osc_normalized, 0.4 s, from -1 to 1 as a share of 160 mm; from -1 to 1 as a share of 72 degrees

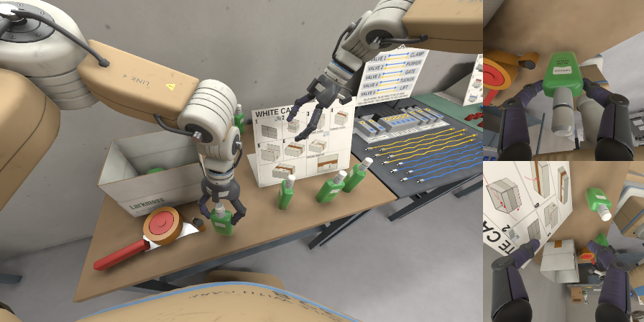R 507 -126 271, -5 40 -91, -99 -12 0, 78, tips 0 -47 146, 0 47 147. L 271 73 132, -23 4 -97, -16 -99 0, 54, tips 0 35 146, 0 -35 146. Base. Head 4 48. Camera 98 5 564, 66 5 -75, 7 -100 0

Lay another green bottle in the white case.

[-0.001, -0.002, 0.000, 0.000, 0.000, 0.000, -0.24, 0.000, 0.000, 0.000, 0.000, 0.000, 0.000, 0.114, 0.123, 0.476, 0.000, 0.000, 0.000, 0.38, 0.000, 0.000, 0.000, 0.000, 0.000, 0.000, 0.000, 0.000, 0.000, 0.000, 0.000]
